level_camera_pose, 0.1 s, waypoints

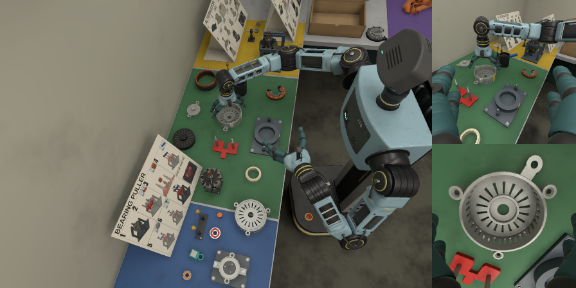R -73 1120 791, 0 100 1, 96 0 29, 112, tips 19 -81 122, 19 82 121, -19 82 121, -19 -82 121. L 137 867 463, -30 24 92, 95 -5 32, 112, tips 19 66 131, 19 -66 131, -19 -66 131, -19 66 131. Base. Camera 1198, -11 88 47, 99 12 0
R482780448500600501596500529112t500500500i500500500m500500500r500500500 L534717366470524592595495532112t500500500i500500500m500500500r500500500 B500500500

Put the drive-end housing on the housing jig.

R482784448500600501596500530112t500513506i500481509m500481509r500519509
